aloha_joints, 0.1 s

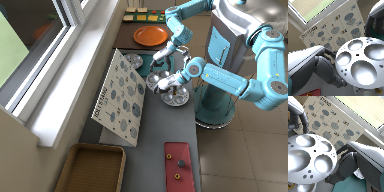R joints 94 -6 -77 81 40 -97 94, 560 110 155, 5 16 -99, 98 -22 2, 50, tips 12 -1 123, 20 94 125, 6 34 76. L joints 98 61 -80 107 69 -64 50, 582 261 154, -1 -16 -99, -100 5 0, 49, tips 13 -1 124, 22 -94 125, 6 -35 76. Torso joints 210. Base. Camera 780 745 810, -11 -59 -80, -97 23 -3
[1.704, 1.070, -1.404, 1.874, 1.202, -1.110, 0.871, 0.51, 0.013, -0.001, 0.124, 0.022, -0.094, 0.125, 0.006, -0.035, 0.076, 1.636, -0.103, -1.339, 1.415, 0.697, -1.690, 1.634, 0.52, 0.012, -0.001, 0.123, 0.020, 0.094, 0.125, 0.006, 0.034, 0.076, 0.210, 0.000, 0.000, 0.000]

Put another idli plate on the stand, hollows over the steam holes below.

[1.688, 1.214, -1.401, 2.079, 1.192, -1.114, 0.935, 0.49, 0.016, -0.001, 0.124, 0.023, -0.092, 0.125, 0.006, -0.035, 0.076, 1.713, -0.111, -1.449, 1.565, 0.810, -1.734, 1.834, 0.50, 0.016, 0.000, 0.124, 0.021, 0.093, 0.125, 0.006, 0.034, 0.075, 0.210, 0.000, 0.000, 0.000]
